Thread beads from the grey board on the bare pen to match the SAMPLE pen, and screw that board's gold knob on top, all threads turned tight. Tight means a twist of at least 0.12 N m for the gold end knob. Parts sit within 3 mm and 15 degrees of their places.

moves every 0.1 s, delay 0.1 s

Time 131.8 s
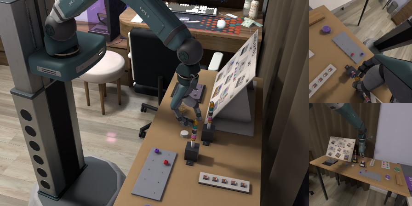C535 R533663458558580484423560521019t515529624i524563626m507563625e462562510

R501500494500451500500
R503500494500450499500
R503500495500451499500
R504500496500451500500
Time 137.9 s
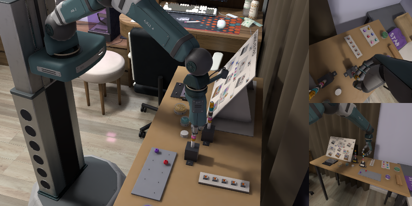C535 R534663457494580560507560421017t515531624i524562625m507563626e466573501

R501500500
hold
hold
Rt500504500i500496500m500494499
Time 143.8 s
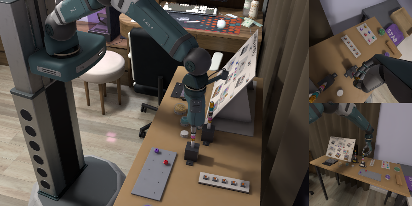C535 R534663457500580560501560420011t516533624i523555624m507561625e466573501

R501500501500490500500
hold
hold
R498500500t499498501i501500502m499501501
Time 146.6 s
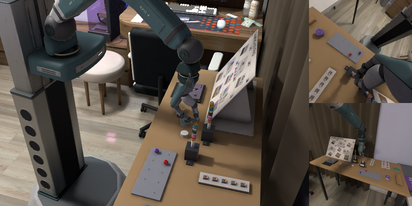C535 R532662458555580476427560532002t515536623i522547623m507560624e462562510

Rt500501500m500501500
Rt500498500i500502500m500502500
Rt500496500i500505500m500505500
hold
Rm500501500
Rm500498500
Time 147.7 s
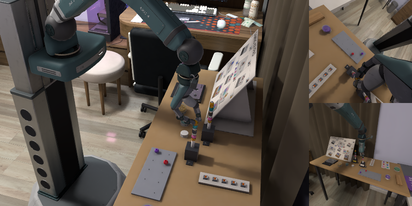C535 R533663458559580489422560515010t515532624i522552623m507562624e462562509

R502500495500451500500
R503500495500451500500
R503500495500451500500
R503500496499451499500t499500500
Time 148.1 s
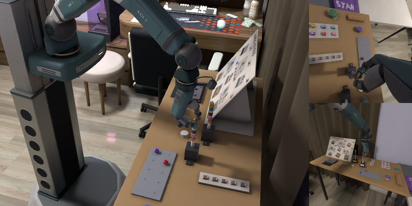C535 R533663457551580531432560459009t515533624i522552623m507562624e462565506

R504500497499451499500
R505500498500451500500
R506500499500451500500
R506500500500451500500
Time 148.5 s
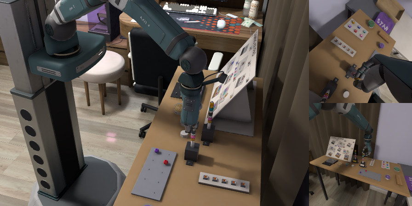C535 R534663457522580556471560425009t515532624i522552623m507562624e464570502

R504500501500462500500
R501500500500482500500
R500500500500495500500t499500499
hold
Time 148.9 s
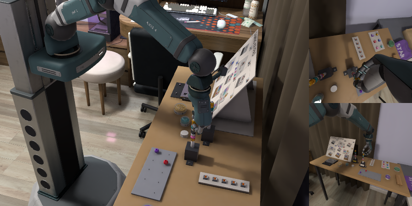C535 R534663457485580558520560423010t515532624i522552623m507562624e467575501

hold
R498500500t501497501i501502502m499497501
R496500500
R496500501500501500500i501500502m500501500
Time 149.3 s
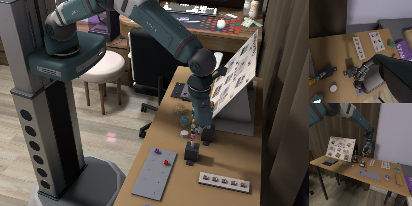C535 R534663457484580558521560423011t514532623i523552623m507562625e467575501

Ri500497501m500503500
Rt500503500i500499500m500498500
Rt501512497i499496497m500492498
Rt502520494i498493496m499488496
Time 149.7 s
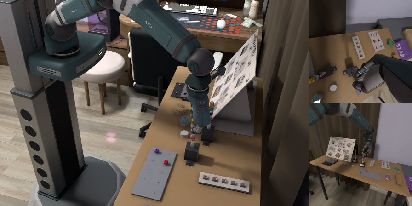C535 R533663457485580558520560423013t515530624i524553626m506562625e467574501

R499500500500503500500t502520493i497491495m499490495
R498500500500520500500i497490496m499490495
R496501500500539500500i497489496
R494501501500548500500i498490496
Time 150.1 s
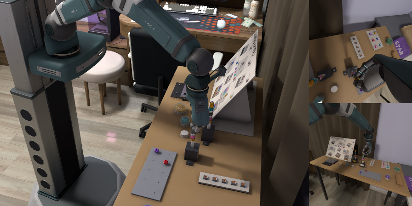C535 R533663457493580559510560421007t515534623i523553625m505558625e466573501

R495501502500550500500m500489496
R496501504501549500500t504519493i499495498
R497501505501549500500
R497502506501550501500t504518494m500490496
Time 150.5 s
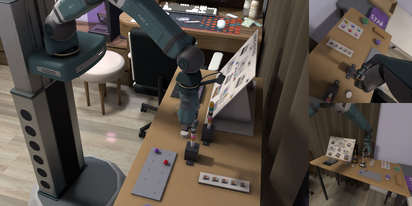C535 R533662457535580549456560434004t513534623i522546622m506559625e462566504

R498503507501550501500t503512496i500501500m500492496
R499503508501549501500t501505499i501503501m499495498
R500502509500549500500t501500500i501504502m499497499
R502502509500550500500
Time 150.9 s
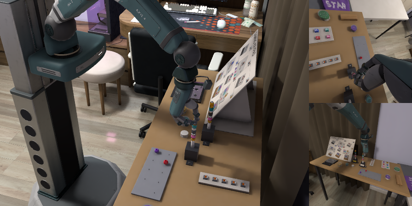C535 R532662457559580514422560482001t515537623i522548623m507558625e461563507

R504502508500546501500t500501500
R503501504500529501500
R502501501500511500500t498503499
hold
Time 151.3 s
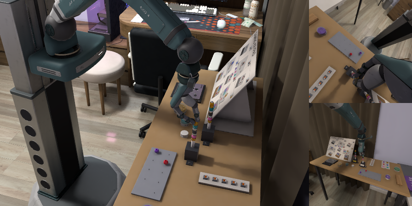C535 R532663459556580477426560530006t517534624i523551625m506559625e462562510

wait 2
Rt499501500i500503500m500499499
Rt498497501i501510501m500503500
Rt498494501i501514501m500506500
Rm500507501
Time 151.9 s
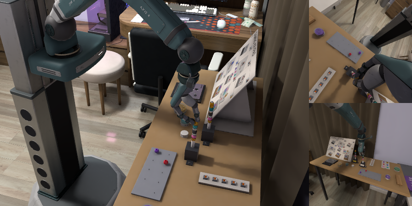C535 R533663459555580476427560532008t517534624i523554625m506559625e462562510

Rt499496500m500505500
Rm500502500
hold
hold
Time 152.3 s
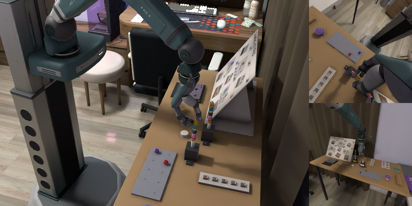C535 R533663459555580476427560532023t515528624i524565626m506566625e462562510

hold
R500500500500496500500
R499500497500479500500
R499500495500461500500
R499500494500453500500
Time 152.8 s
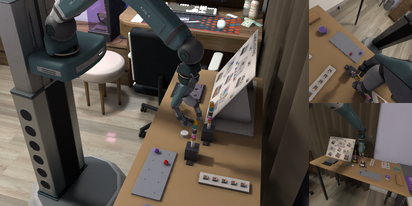C535 R533663459558580484423560521023t515528624i524565626m506566625e462562510

R500500494500451500500
R502500495500451500500
R503500495500451499500
R503500495499451499500
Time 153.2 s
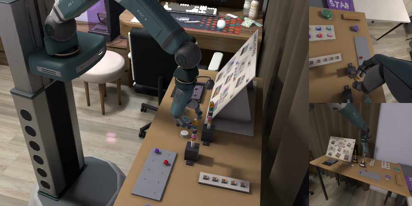C535 R533663458554580527428560465023t515528624i524565626m506566625e462564506

R504500496500451499500
R505500497500451500500
R506500498500451500500
R506500499500451500500
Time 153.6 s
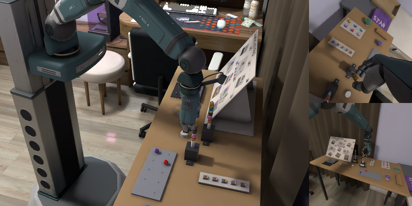C535 R533663457527580554465560428023t515528624i524565626m506566625e464569503

R505500501500455500500
R503500501500472500500
hold
hold
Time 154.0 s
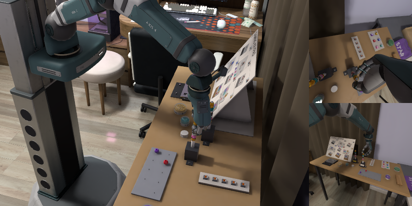C535 R534663457485580558520560423023t515528624i524565626m506566625e467575501

hold
R501500501500500500500t500505500i500494500m500495500
R502500501500499500500
R501500501t500505500i500494500m500495500
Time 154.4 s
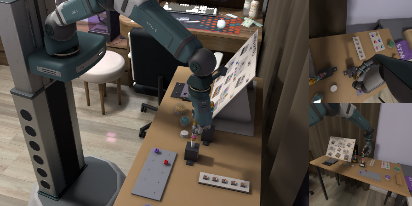C535 R535663457484580558521560423019t515530624i524563626m506564625e467575501

Rt500504500i500493500m500495500
Rt500499500i500497500m500495500
Ri499499499m500495500
Rt500501500i499499499m500499500
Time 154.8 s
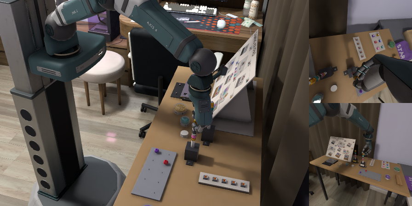C535 R535663457484580558521560423011t515531625i524557626m506558626e468575501

R500500500500503500500t501509498i499494498m500497498
R497500500500521500500
R494500500500540500500t501510498i499494499m500496498
R493500501500547500500t502510497
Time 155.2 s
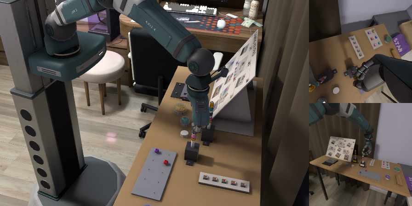C535 R535663457492580560510560421009t514532625i524555625m506558625e467574501

R493500502500549500500t503511497m499495498
R494500503500549500500t504512496i499495498m499494497
R495501504500549500500t504512497i499494498m499494498
R496501504500549500500t504512497i499493498m500494498
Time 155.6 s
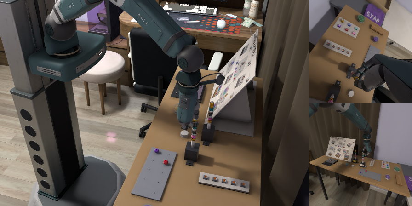C535 R533663458539580546449560438006t513534624i524554625m506557624e462567504

R498501505501549500500t505513496i498493497
R499501506501549501500t506515495m500493497
R501501507501549501500t507516495m500493497
R502501506500549500500i498493497m499492496
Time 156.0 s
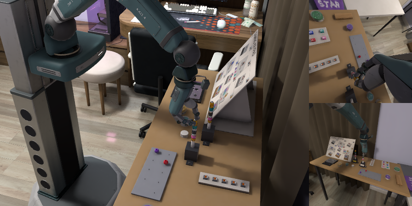C535 R532663458560580508421560489005t511535624i524553625m506557625e461562508

R503501505500546500500t508517494i498492497m499491496
R503502503500529500500
R502502501t509518493i497491496
Rt509519493i497489495m500492496
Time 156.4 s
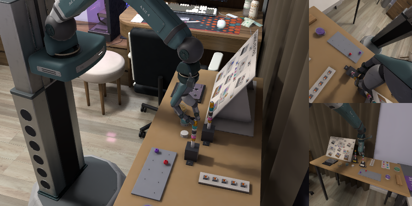C535 R533662459556580476427560531003t512536623i524553625m505555624e462562510

hold
Rt507515495i497491497m500493497
Rt502505498i498498499m500498499
Rt500499500i500502500m500502500
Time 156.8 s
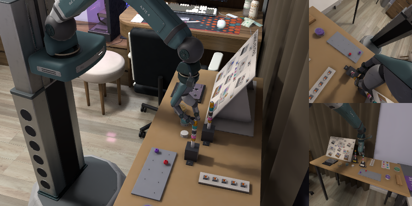C535 R533662459556580476427560531003t512536623i525553625m506555624e462562511

R501502499500500500500t500497500i500503500m500504500
Rt500495500i500505500m500507501
Rt502493500i500511500m500509501
Rt504493501i500512500m501508502
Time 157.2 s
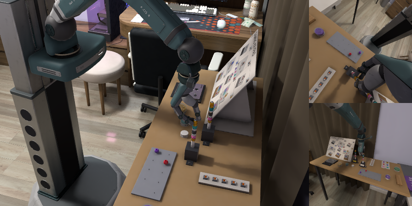C535 R533663459555580476427560531012t511532623i524557625m506559624e462562510

Rt503498501i499507500m501504501
Ri499501500
Rt501502500
R500500500500496500500
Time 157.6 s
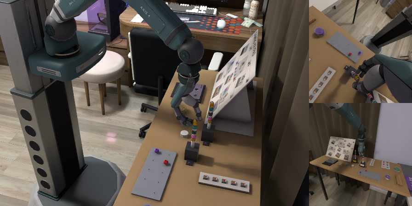C535 R533663459555580476427560531023t514528624i524566625m506565626e462562510

R500500497500479500500
R499499495500461500500
R499500494500453500500
R500500494500452500500
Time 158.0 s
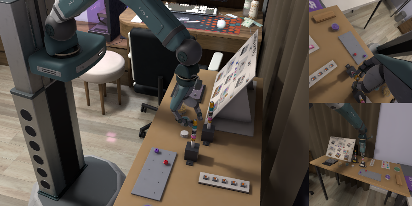C535 R533663458560580500420560500021t515529624i524565625m506565626e462562509

R501500495500451500500
R502500495500451500500
R503500495500451499500
R505500496499451499500
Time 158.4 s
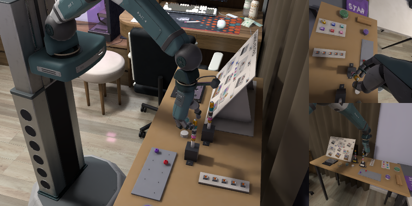C535 R533663458544580541441560446021t515529624i524565625m506565626e462565505

R505500497500451500500
R505500498500451500500
R506500499500451500500
R505500500500455500500
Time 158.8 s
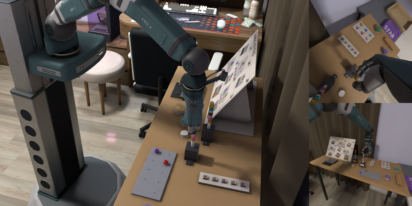C535 R534663457505580560493560420021t515529624i524565625m506565626e465571502

R503500500500472500500
R501500500500490499500
hold
R499500501500500500500
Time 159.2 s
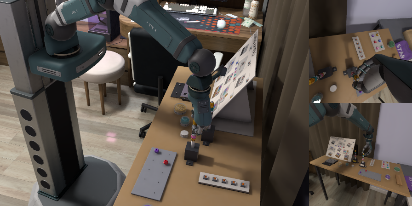C535 R534663457485580558521560423021t515529624i524565625m506565626e467575501

R500500500t500504500i500496500m500494499
hold
Rt500504500i500496500m500495500
Rt500504500i500496500m500496500
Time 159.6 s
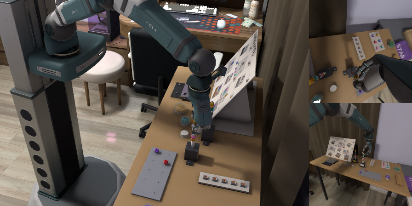C535 R534663457484580558521560423014t515532624i524561625m507560625e467575501

Rt500504500i500496500m500496500
Rt500499500i500496500m500495500
Ri500501500m500495500
Rm500495500
R500500500500504500500t500505499i500498500m500498499
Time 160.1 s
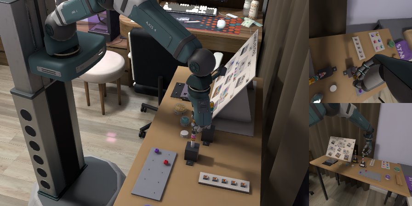C535 R534663457485580558521560423011t515532625i524558626m507556626e467575501

R497500500500521500500t501514496i499493498m499496497
R495500500500539500500t502522493i498489496m499493495
R494500501500547500500t502516495i498492497m499495497
R494500502500549500500t503515495i498491497
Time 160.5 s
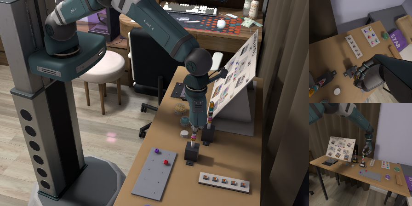C535 R534663457503580560496560420004t514535624i524558625m506551623e465572501

R495501504500549500500t505516494i498490496
R496501505500549500500t506518493i498488495m500498499
R496501505501549500500t507518493i497488495
R497502505501549501500t507518493i497488495m500497499
